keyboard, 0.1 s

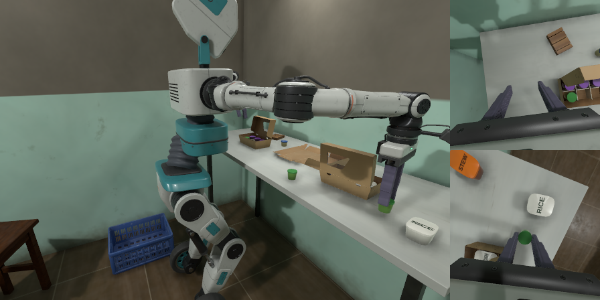R 449 330 553, 0 100 0, -79 0 -61, 36. L 113 251 1499, 22 97 11, 46 0 -89, 70. Base. Camera 390, 0 31 95, 100 1 0

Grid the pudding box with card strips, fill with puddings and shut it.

R> d15 r16 w5 q2 x3
